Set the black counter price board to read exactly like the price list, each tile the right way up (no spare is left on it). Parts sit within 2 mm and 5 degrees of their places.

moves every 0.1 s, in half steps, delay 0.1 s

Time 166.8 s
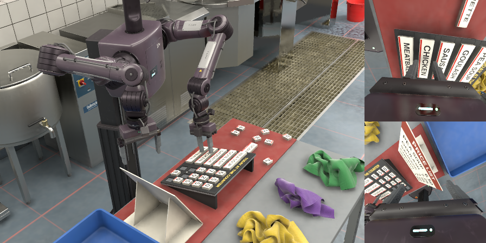C532 R452713530500600500411500455110e386635562 L509773616512596474579475444038e529659687

L580488552496462511500
L584494555496460511500
L587498556496458511500
L587500556496456511500
L589502556495458513500
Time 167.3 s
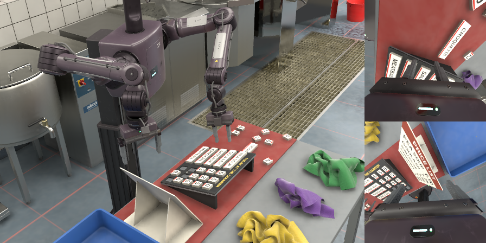C532 R452713530500600500411500455110e386635562 L533770632511596474597483480046e537659712

L589506556494458512500e510532570
L589510556496458511500e506534562
L586512554496458511500
L579514548496462511500
L569518542496468509500
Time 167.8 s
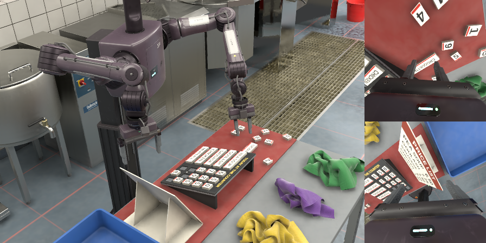C532 R452713530500600500411500455110e386635562 L555772645511596474598494517046e538665726

L553522533497474507500
L536526524499482504500
L520524514500490502500
L508520506
L500512502
